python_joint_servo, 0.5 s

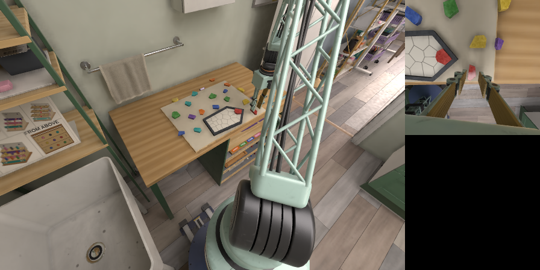R joints 53 47 105 0 28 -43, 493 -610 66, 0 0 -100, -17 -98 0, 40. Torso joints 160. Base. Camera 41 164 784, 50 -38 -77, -60 -80 0
arm.servo_j([0.922, 0.819, 1.837, 0.000, 0.482, -0.747])
arm.gripper.move(0.040)
torso.move(0.160)
base.move(0.000, 0.000, 0.000)

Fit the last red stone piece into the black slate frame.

arm.servo_j([0.923, 0.834, 1.833, 0.000, 0.474, -0.743])
